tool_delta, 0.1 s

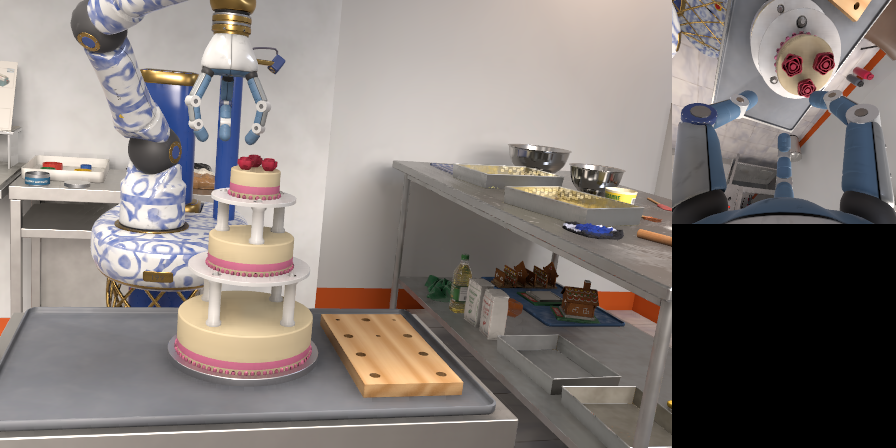R -161 113 1105, 2 100 -8, 19 -8 -98, 66, tips 0 -42 146, 35 20 147, -35 20 147. Base. Camera 480, 2 21 98, 100 -9 0

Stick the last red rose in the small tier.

R448513497483498500533t500482500i516509500m483509500 B500500500
